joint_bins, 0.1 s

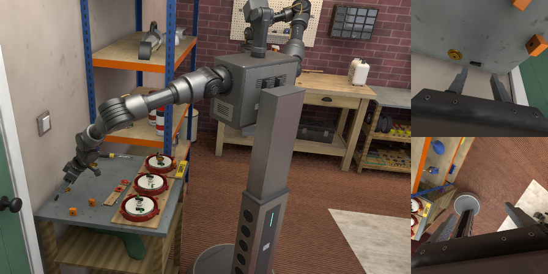R joints -29 137 39 127 -64 31 162, 411 -343 452, 0 0 -100, 0 -100 0, 110. L joints 17 82 -60 81 -23 -24 -50, 376 756 75, 34 41 -85, -77 64 1, 52. Torso joints 920. Base. Camera -910 1109 949, 67 -60 -44, -63 -77 7

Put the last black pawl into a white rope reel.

128 128 128 128 128 128 128 255 131 122 129 118 131 130 122 120 128 128 128 128
